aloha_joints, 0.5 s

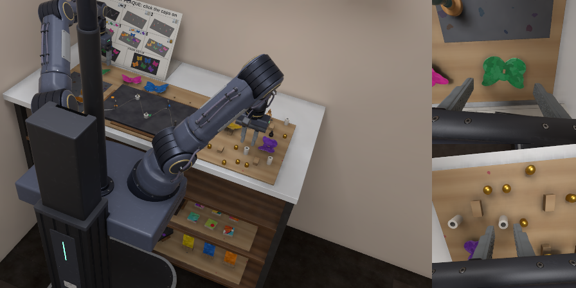R joints 44 21 29 110 -38 52 7, 390 -358 926, 0 0 -100, 0 100 0, 29. L joints 19 51 7 54 -26 71 -15, 607 393 920, 0 0 -100, 14 99 1, 95. Torso joints 523. Base. Camera -795 -530 1905, 74 18 -65, 34 -93 13
[0.328, 0.896, 0.114, 0.936, -0.455, 1.242, -0.267, 0.86, 0.772, 0.358, 0.511, 1.926, -0.666, 0.907, 0.127, 0.27, 0.523, 0.000, 0.000, 0.000]

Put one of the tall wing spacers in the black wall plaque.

[0.328, 0.897, 0.114, 0.936, -0.455, 1.241, -0.267, 0.86, 0.780, 0.427, 0.503, 1.929, -0.736, 0.859, 0.176, 0.27, 0.523, 0.000, 0.000, 0.000]
